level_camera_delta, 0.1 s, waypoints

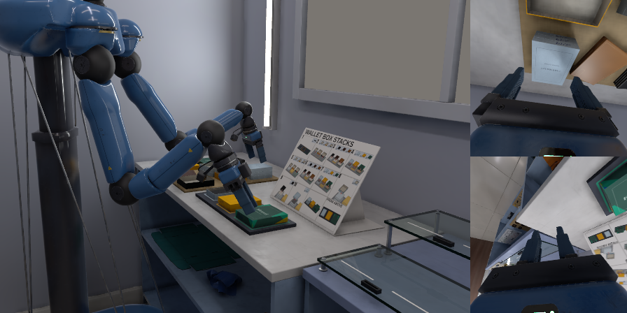R 43 384 1131, 48 88 -8, 18 -1 98, 32. L 101 416 1899, 28 95 13, -44 0 90, 94. Base. Camera 513, 0 21 98, 100 -1 0

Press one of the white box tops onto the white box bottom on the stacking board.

R500500500 L500505503501499500500 B500500500
